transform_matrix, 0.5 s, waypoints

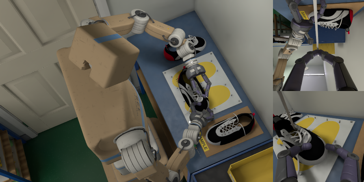R 427 -41 38, 63 63 -45, 59 -77 -26, 34, tips 0 -26 130, 0 25 131. L 418 -44 196, -1 -95 -31, 100 -1 0, 0, tips 0 5 146, 0 -5 147. Base. Camera 51 -580 1660, 5 43 -90, 92 -37 -12
right matrix: 0.506 0.587 0.632 0.427 0.102 -0.768 0.632 -0.041 0.856 -0.255 -0.449 0.038; gripper: 0.034; thumb: 0.000 -0.026 0.130; index: 0.000 0.025 0.131
left matrix: 0.003 1.000 -0.011 0.418 0.310 -0.011 -0.951 -0.044 -0.951 -0.001 -0.310 0.196; gripper: 0.000; thumb: 0.000 0.005 0.146; index: 0.000 -0.005 0.147
base: 0.000 0.000 0.000

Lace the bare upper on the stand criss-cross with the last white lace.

right matrix: 0.420 0.666 0.617 0.411 0.220 -0.734 0.643 -0.052 0.881 -0.134 -0.455 0.071; gripper: 0.032; thumb: 0.000 -0.023 0.130; index: 0.000 0.022 0.131
left matrix: 0.003 1.000 -0.011 0.419 0.309 -0.011 -0.951 -0.043 -0.951 0.000 -0.309 0.196; thumb: 0.000 -0.016 0.133; index: 0.000 0.028 0.126
